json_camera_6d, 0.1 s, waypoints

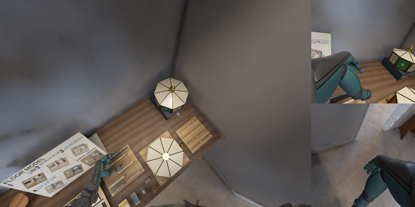R 258 724 912, -33 16 93, 84 51 21, 96, tips 15 -12 123, 20 106 124, 4 99 125, -12 104 122. L -219 312 685, 66 -8 75, 47 82 -32, 32, tips 15 -14 124, 15 -79 126, 6 -44 74, -10 -40 66. Base. Head -7 69. Camera 1739, 0 -36 -93
{"right": {"position": [0.258, 0.724, 0.912], "rotation": [0.440, -0.845, 0.305, 0.835, 0.510, 0.207], "gripper": 0.096, "thumb": [0.015, -0.012, 0.123], "index": [0.020, 0.106, 0.124], "middle": [0.004, 0.099, 0.125], "ring": [-0.012, 0.104, 0.122]}, "left": {"position": [-0.219, 0.312, 0.685], "rotation": [0.589, -0.565, -0.578, 0.471, 0.821, -0.322], "gripper": 0.032, "thumb": [0.015, -0.014, 0.124], "index": [0.015, -0.079, 0.126], "middle": [0.006, -0.044, 0.074], "ring": [-0.010, -0.040, 0.066]}, "base": [0.000, 0.000, 0.000], "head": [-0.118, 1.200]}

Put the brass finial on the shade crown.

{"right": {"position": [0.258, 0.724, 0.912], "rotation": [0.441, -0.845, 0.304, 0.833, 0.511, 0.211], "gripper": 0.072, "thumb": [0.015, -0.012, 0.123], "index": [0.015, 0.106, 0.124], "middle": [0.006, 0.045, 0.077], "ring": [-0.010, 0.039, 0.070]}, "left": {"position": [-0.218, 0.312, 0.685], "rotation": [0.589, -0.565, -0.578, 0.471, 0.821, -0.322], "gripper": 0.032, "thumb": [0.015, -0.014, 0.124], "index": [0.015, -0.079, 0.126], "middle": [0.006, -0.044, 0.075], "ring": [-0.010, -0.040, 0.066]}, "base": [0.000, 0.000, -0.001], "head": [-0.113, 1.196]}
